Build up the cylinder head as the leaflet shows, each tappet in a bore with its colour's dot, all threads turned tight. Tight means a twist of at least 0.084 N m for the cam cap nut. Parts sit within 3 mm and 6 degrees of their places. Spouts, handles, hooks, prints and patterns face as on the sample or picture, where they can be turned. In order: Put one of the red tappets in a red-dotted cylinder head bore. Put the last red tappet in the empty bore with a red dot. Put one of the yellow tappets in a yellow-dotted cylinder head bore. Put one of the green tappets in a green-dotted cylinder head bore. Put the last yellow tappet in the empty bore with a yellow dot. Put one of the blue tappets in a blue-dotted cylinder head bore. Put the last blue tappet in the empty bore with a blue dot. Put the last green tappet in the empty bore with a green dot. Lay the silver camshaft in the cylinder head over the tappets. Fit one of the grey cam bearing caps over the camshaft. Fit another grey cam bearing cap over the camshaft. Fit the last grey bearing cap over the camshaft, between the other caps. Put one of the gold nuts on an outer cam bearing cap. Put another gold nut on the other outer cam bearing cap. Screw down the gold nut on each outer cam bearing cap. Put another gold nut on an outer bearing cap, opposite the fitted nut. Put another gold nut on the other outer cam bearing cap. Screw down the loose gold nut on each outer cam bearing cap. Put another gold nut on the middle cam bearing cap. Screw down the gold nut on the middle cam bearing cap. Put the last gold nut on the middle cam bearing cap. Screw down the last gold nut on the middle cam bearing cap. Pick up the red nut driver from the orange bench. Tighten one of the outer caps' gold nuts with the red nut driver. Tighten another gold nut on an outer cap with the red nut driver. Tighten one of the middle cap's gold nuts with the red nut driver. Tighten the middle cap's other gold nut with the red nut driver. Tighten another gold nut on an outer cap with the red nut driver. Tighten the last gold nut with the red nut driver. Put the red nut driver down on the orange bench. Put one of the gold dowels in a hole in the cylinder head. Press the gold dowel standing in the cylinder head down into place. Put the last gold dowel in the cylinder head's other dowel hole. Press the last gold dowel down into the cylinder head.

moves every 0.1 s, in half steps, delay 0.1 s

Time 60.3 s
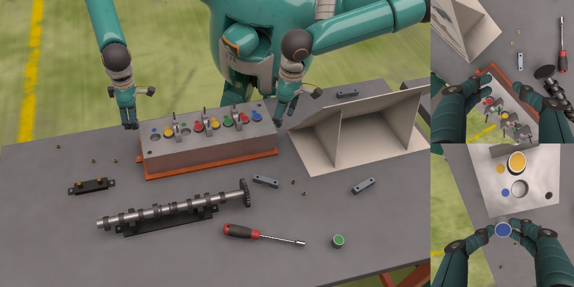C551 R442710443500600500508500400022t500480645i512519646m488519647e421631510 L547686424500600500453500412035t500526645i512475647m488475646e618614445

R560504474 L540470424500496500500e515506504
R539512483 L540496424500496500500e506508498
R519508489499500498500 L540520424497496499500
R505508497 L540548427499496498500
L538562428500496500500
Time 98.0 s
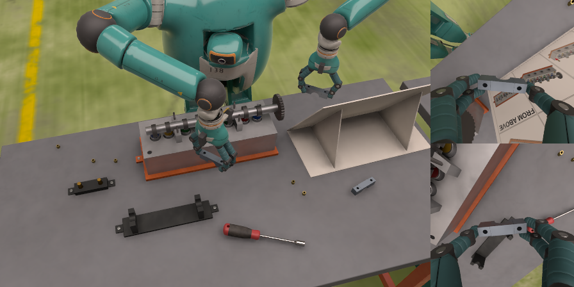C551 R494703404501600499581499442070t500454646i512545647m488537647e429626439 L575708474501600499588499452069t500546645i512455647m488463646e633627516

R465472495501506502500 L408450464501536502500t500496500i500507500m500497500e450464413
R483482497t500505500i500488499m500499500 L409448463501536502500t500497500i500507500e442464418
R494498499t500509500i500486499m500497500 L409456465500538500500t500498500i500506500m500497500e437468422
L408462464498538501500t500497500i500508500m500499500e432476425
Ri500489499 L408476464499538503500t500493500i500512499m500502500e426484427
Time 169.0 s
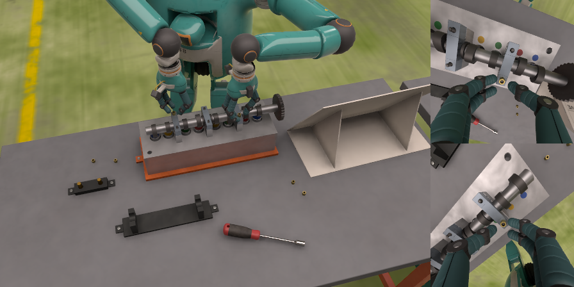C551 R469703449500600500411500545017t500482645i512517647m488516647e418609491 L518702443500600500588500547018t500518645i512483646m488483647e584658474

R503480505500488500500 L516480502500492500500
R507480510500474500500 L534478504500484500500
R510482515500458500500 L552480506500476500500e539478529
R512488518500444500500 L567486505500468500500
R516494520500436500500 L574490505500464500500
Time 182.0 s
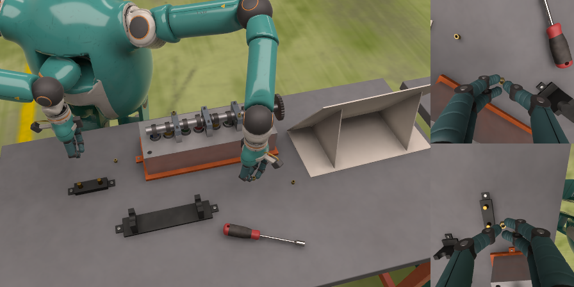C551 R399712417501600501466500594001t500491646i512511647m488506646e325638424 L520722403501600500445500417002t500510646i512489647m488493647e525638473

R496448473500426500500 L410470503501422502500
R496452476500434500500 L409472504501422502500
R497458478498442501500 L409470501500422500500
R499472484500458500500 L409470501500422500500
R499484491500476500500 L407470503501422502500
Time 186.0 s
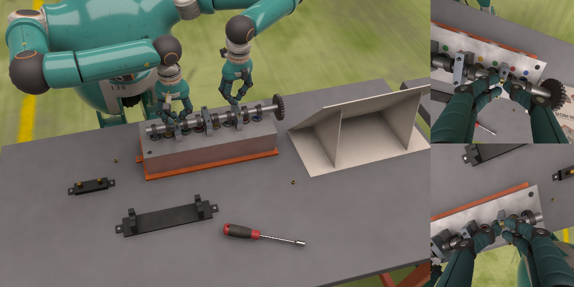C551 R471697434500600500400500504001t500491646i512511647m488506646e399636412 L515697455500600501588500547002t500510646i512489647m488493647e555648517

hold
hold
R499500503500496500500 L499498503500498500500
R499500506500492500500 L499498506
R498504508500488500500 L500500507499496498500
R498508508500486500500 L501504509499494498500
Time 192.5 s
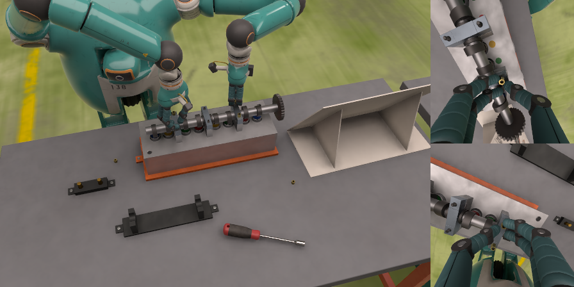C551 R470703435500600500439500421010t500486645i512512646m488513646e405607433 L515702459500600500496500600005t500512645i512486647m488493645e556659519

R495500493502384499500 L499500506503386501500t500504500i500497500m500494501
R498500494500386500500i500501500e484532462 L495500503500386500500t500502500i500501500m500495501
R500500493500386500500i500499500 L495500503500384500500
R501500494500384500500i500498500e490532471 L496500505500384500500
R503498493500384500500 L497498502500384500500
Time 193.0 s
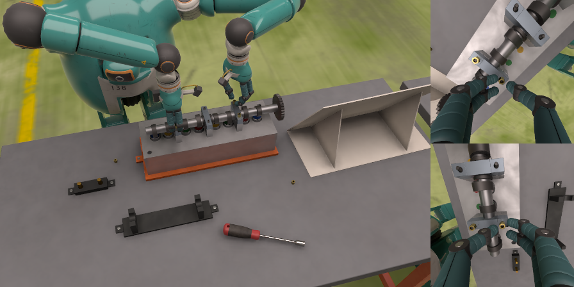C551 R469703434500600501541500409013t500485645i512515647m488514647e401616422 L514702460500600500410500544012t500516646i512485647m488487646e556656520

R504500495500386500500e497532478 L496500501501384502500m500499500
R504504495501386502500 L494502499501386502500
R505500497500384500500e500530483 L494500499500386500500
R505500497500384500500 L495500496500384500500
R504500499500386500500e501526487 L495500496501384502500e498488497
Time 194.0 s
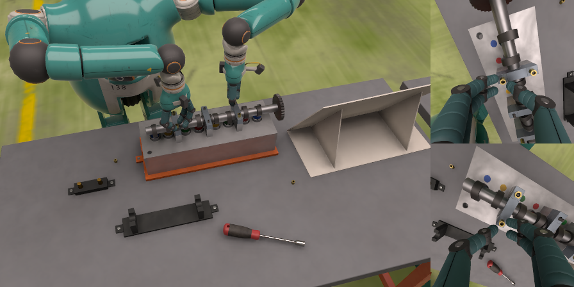C551 R472703433499600501554500584012t500485645i512514647m488514647e401632414 L512702458500600499511499401013t500516646i512486647m488486646e556652519

R502500503500386500500 L503500493501384502500
R502500506500386500500e502518496 L504500495500384500500
R500500507500384500500 L505498497502384499500
R497500507500384500500e501514497 L503498498500386500500
R496504505501386502500 L504504499501386502500
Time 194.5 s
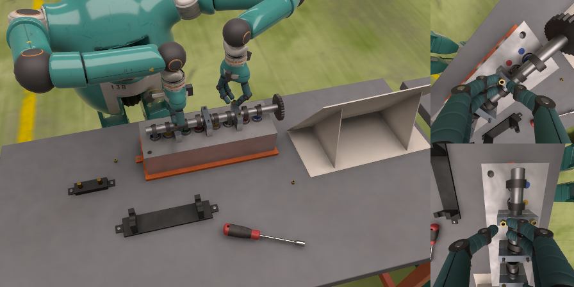C551 R472703435500600500452499588012t500485645i512514647m488514647e401637413 L513702457501600499593499463013t500516646i512486647m488486646e556651518

R496500505500384500500 L507500500501384502500
R496500505500392500500e498514494 L506500501503392501500
R497500502500434500500 L503500501502432499500
R499500498500476500500
hold
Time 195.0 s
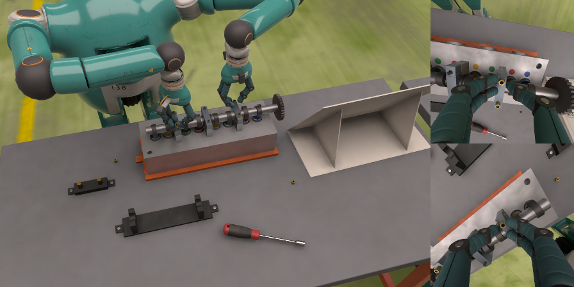C551 R471703436500600500406500533012t500485645i512514647m488514647e401640411 L514702457501600500594499535013t500516646i512486647m488486646e556650518

hold
R498502501t500504500i500495500m500496500 Lt500496500i500505500m500503500
R498504504t500505500m500495500 L501502497498500501500t500495500m500504500
Ri500494500m500495500 Lt500495500i500506500m500504500
R500500500502508499500t500505500i500499499m500495500 L500500500500508500500t500495500i500501500m500504500
R503500498502548499500t500499500i500500499m500495500 L499500498500548500500t500500499m500504500e499496498
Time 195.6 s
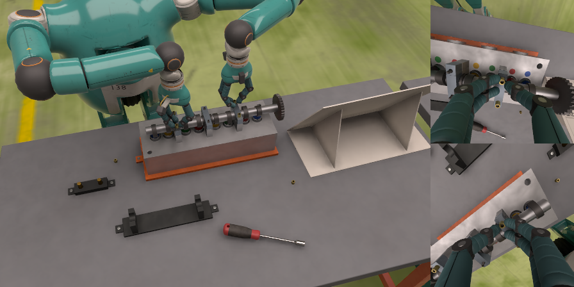C551 R471703436500600500406500534005t500488646i512511647m488509647e401640411 L514702457501600499594500534005t500511646i512489647m488489646e556650519

R505500497500590500500t500501500i500497499m500499500 L496500498500590500500t500500499m500504500
R505500497500610500500t500504498i500494499m500498499e502480506 L494500499500610500500m500504500
R502502496500614500500t500508497i500492498m500497498 L494502502500614500500t500497499i500504498m500500499
R501500494500616500500t500509496i500491497m500496497 L495500503497616499500t500494498i500507497m500502498
R501500494500616500500e500478507 L496500505497616499500t500491497i500509497m500504498
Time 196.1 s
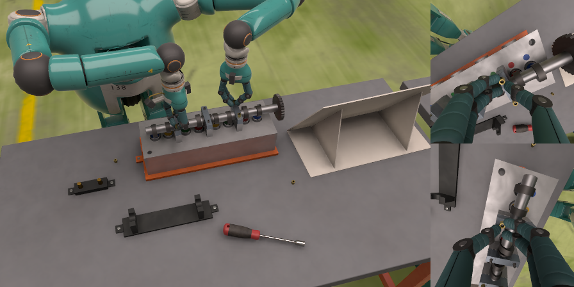C551 R472704435500600501465500594000t500490645i512510647m488505645e401636412 L513702457500600499587500450002t500511645i512489647m488494646e556652518

R499500496500614500500m500498499 L496500505500616500500
R499500496499616498500 L496500505500616500500
R498500497500616500500t500506498e497478507 L497502507498614501500t500493497i500508497e501500504
R496500498500616500500 L500502507497616499500
R496500498500614500500t500507497e498474511 L500500507499616498500
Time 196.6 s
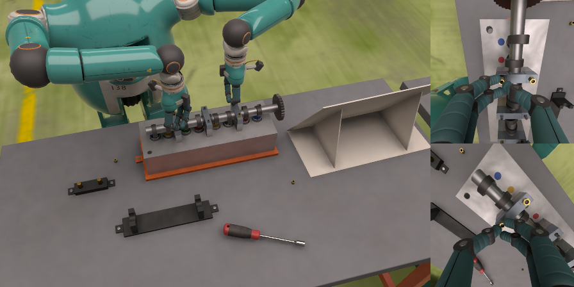C551 R472704433500600500566500575000t500490645i512510647m488503644e400630414 L512702458499600499497499400000t500508645i512490647m488497644e556653519

R496500498500614500500t500508496 L502500506499614498500
R496500501500616500500 L503502505500614500500
R494502502500616500500i500491496e499472513 L505504507500616500500t500496498i500507497m500499500
R497500502500614500500 L505502504500616500500t500498500i500506498
R498500504500616500500 L507502503498616501500
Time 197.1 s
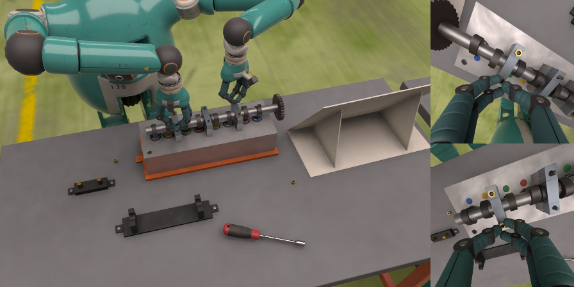C551 R470704433500600500598500478000t500491645i512510647m488502644e400623418 L513702459499600500411499455000t500508644i512490647m488497645e556654520

R498500504499616498500e504468519 L507502500498616501500
R499498506499616498500 L507502500499616498500
R500500507500614500500e508466526 L507504500499614498500e500502500
R502500506502614499500 L506504498497614499500
R502500506500614500500t500506498i500490496e511466531 L505502497498616501500
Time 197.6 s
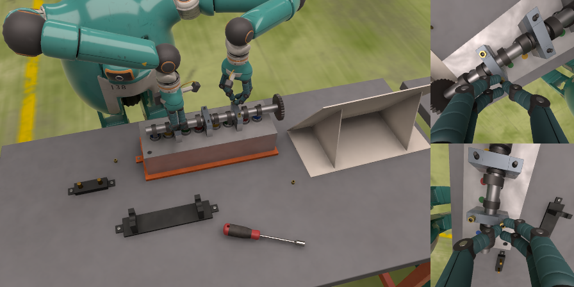C551 R469704434499600500527500404000t500491645i512510647m488502644e401615423 L514702459500600500418499557000t500508645i512490647m488496645e556656520

R505500507500616500500 L504504495500616500500
R505500507500616500500 L504502495499616498500
R505498507499614498500e516470538 L503502493499616498500t500496498
R506500505500614500500e522468546 L501504494500616500500
R508500504500608500500 L501502494498606501500
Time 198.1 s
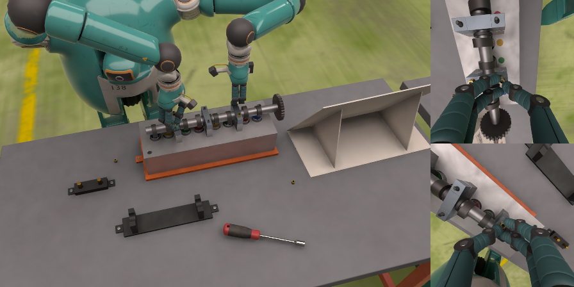C551 R469704436500600500428500430000t500492645i512511647m488503644e406606434 L515702458500600500511499599000t500508645i512490647m488496645e556659518

R505500504502568499500 L499504496500566500500
L501502497499526498500
R501500502500502500500
Rt500504499i500487495m500499500 L500502500
Rt500503499i500490496 Lt500498499i500505498
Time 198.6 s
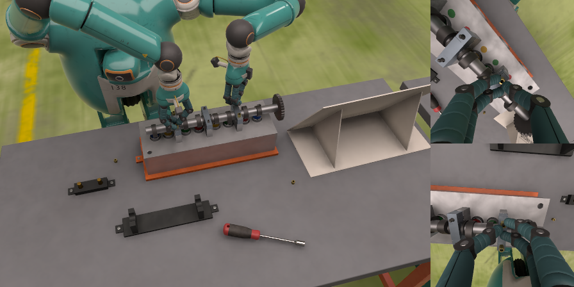C551 R470704436500600500406500465000t500492645i512511648m488503644e407604437 L515702457501600500550500586000t500508644i512490647m488496645e556660517

Rt500501500i500497499 L500502500500498500500t500499500i500502499
R499500503500490500500t500499500i500501500m500501500 L500500500500488500500t500501500i500499500m500499500
R498498501500450500500t500498500i500502500m500502500 L501500502500450500500t500502500i500498500m500497500
R496500498501410502500t500496500i500503500m500504500e484522465 L501500504500410500500t500504500i500497500m500496500e501486509
R494500495501390502500t500495500i500503499m500505500 L501500504501390502500t500504500i500496500m500495500
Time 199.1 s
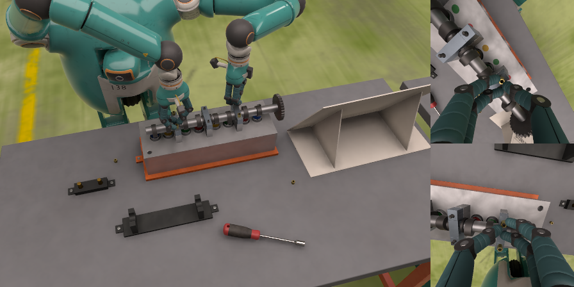C551 R470703436500600500418500443001t500491645i512514648m488504644e405607433 L515702458501600500527500596001t500509645i512488647m488495644e556659518

R495500493500386500500 L499500506501386502500t500504500
R497500495500386500500i500501499m500505501e486530466 L499500506500384500500t500502500m500497501
R498500494498386501500t500498500i500499499m500505501 L498500504502384499500t500502500m500496501
R500500493498386501500m500505502e491530472 L496500505503384501500t500501501i500500499m500496502
R500504493501386502500 L495502503501386502500i500501499
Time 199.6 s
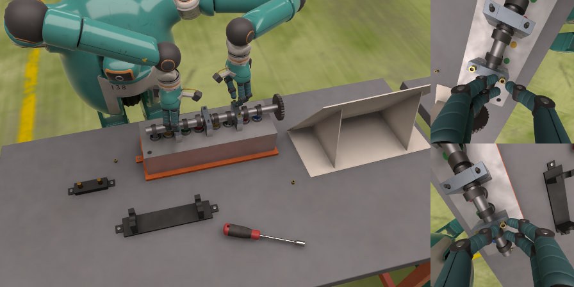C551 R469703435499600500510500400010t500486645i512516647m488511645e402615423 L515702459500600500429500570010t500514645i512485647m488489645e556656520

R501502494501384502500i500499500e493530476 L496500501500386500500t500501501m500498501
R502500496500384500500m500502500 L494498499502384499500t500501500
R503500498500386500500m500501500 L493500500502384499500m500499500
R505500497498386501500t500499500e500528486 L494500499500384500500e497488499
R505502497499386503500 L496500498500386500500
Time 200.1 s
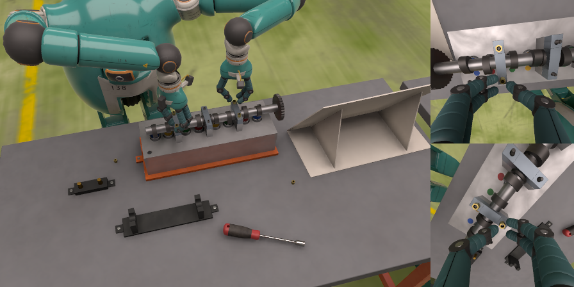C551 R470703433500600500592500461012t500485645i512515647m488514646e400624417 L513702459500600500404500471013t500515645i512485647m488486646e556654519

R506500501501384502500e502524489 L496500498500384500500
R506504501501384502500 L497502495501384502500
R506500501500384500500 L498500494501386502500
R504498502500384500500e502522492 L500498493502384499500
R502502503500386500500 L499500496502384499500
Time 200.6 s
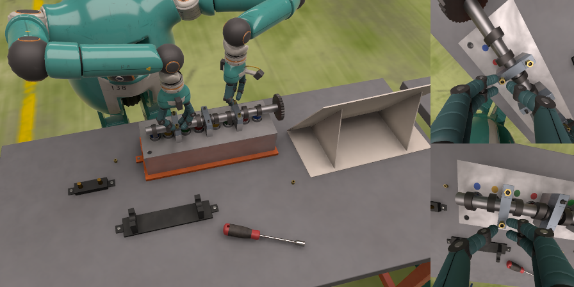C551 R471703433500600499578500563013t500484645i512515647m488514646e400631414 L513702458499600500479499402013t500516645i512485647m488486646e556653518

R503502505500386500500e504520495 L501500494500386500500
R503502505499384503500 L504500495501386502500
R502498506499384503500e504518495 L504500495501384502500
R499502506500386500500 L503502498502384499500e499490498
R498502504500386500500 L505500497502384499500
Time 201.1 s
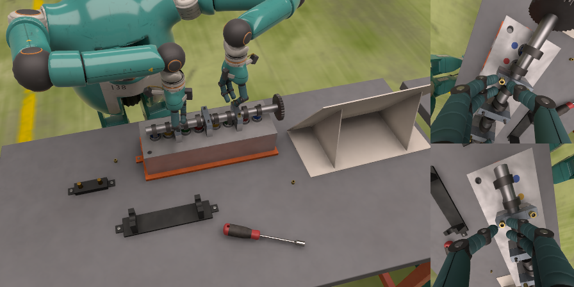C551 R472703435500600500482500598013t500484645i512515647m488514646e401636412 L513702457500600500576500435013t500516645i512485647m488486646e556651518

R498498504500384500500e499514496 L505498497500384500500
R496502505501384502500 L506502501501386502500
R496500505501392502500 L506500501500394500500
R497500502500432500500 L503500501500432500500
L500500500
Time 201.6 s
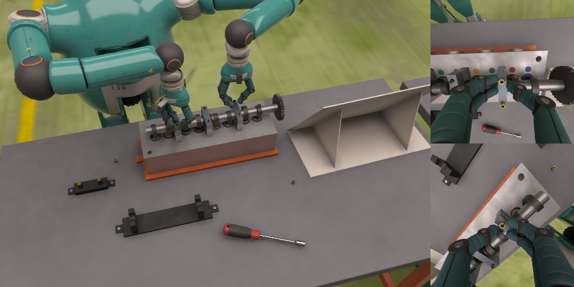C551 R471703436500600500407500537013t500484645i512515647m488514646e400641411 L514702457500600499595500530013t500516645i512485647m488486646e556650519

R500500500 L500500500500496500500
hold
hold
Rt500503500i500496500m500497500 L500502500502500499500t500496500i500504500m500504500
R501500502501500502500t500504500i500495500m500496500 L500504500t500495500i500505500m500505500
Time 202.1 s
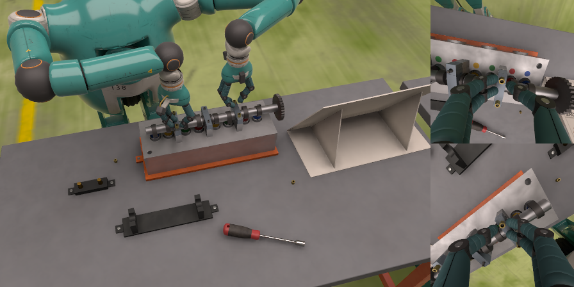C551 R471703436500600500406500533013t500484645i512515647m488514646e400641411 L514702457500600499594500534013t500515645i512485647m488486646e556650518

Rt500504500i500495500m500496500 Lt500495500i500505500
R500500500500508500500t500504500i500495500m500496500 L500502500500508500500t500495500i500501500m500505500
R503500498497548499500t500504500i500500499m500496500e501486504 L498502501500548500500t500500499m500505500
R505500497498590501500t500499500i500500499m500496500 L496502501500590500500t500501500m500505500
R504500495500610500500m500496500e502480506 L494500499500612500500t500496499i500504499m500501499
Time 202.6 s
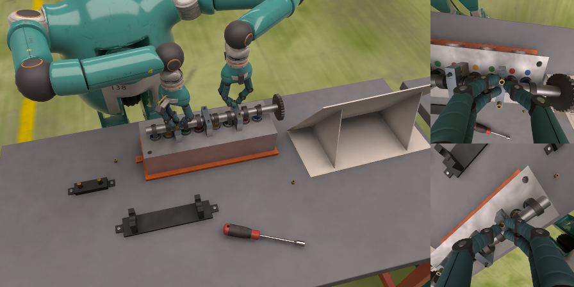C551 R472703436500600500416500555003t500490645i512511647m488508646e401639412 L514703457501600500599499511003t500511645i512488647m488493647e556651518

R504502495499614498500t500503499i500496499m500499499 L496500501500616500500t500492498i500506498m500502498e500498500
R501500494499614498500t500507497i500493498m500498498 L494500502498614501500t500490496i500508497m500503497
R501500494500616500500t500510496i500491497m500497497 L495498503498614501500
R498500494500616500500t500508497m500497499e499482506 L496500505500616500500i500509497m500502499
R498500497499614498500i500492497 L497500507500616500500
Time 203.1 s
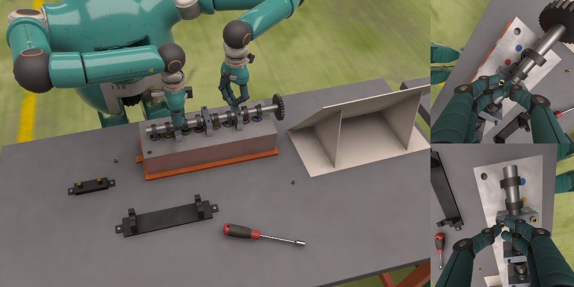C551 R472704434499600500508500600000t500491644i512510646m488504644e401634413 L513703457500600499558499418000t500508645i512489647m488497644e556652518

R498500497499614498500t500505498e497476507 L497500507500616500500
R496500498500616500500 L498500508500614500500
R496500498500616500500e496476508 L501500509498614501500
R496500501499614498500 L503500508498616501500
R496500501499616498500e498472511 L505500507500616500500
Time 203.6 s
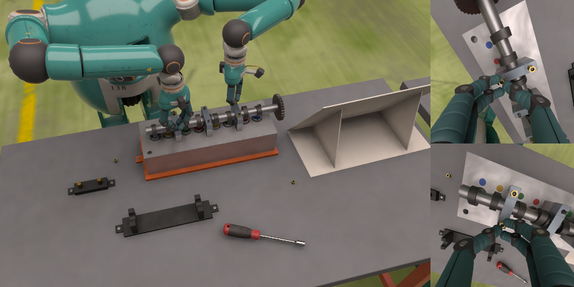C551 R471704433499600500591501541000t500492644i512510646m488503645e400628415 L512703458499600499456499410000t500509645i512490647m488497644e556653519

R496502501502616499500 L505500507500616500500
R495500503502616499500e500472514 L506500505500616500500e501500504
R496500505499614498500 L508500504498614501500
R499500506499614498500e505468521 L508500502498614501500
R497504507500616500500t500502499i500497499m500501500 L507500500498614501500
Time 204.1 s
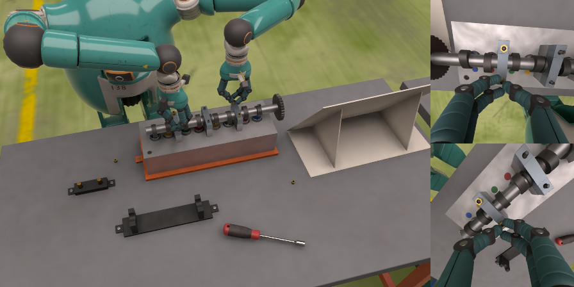C551 R470703433500600500580500439000t500493643i512507646m488503645e400620420 L513703460499600501400499496000t500509645i512490647m488497644e556655520

R499504506500616500500e509470523 L507500500499614498500
R499504506500614500500t500502500i500497499 L508500497499616498500
R500504507500614500500m500498500e512470528 L507500495498616501500
R500504507500616500500t500503499i500496498m500498499 L507500495498616501500
R502504506500614500500i500495498m500497499e515468536 L504500495498614501500
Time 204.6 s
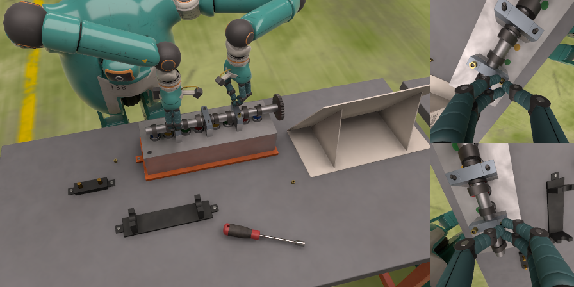C551 R470703435500600500485500401000t500496643i512507646m488505645e403612427 L515703459499600501449499586000t500508645i512490647m488497644e556658519

R503504508500614500500 L503500493500616500500
R503504508502614499500e518472541 L501500494499616498500e499504491
R503504508502608499500e519476538 L501500494497606499500
R500504507501568502500e512486525 L501500497498566501500
R500504507501524502500 L499500498500524500500
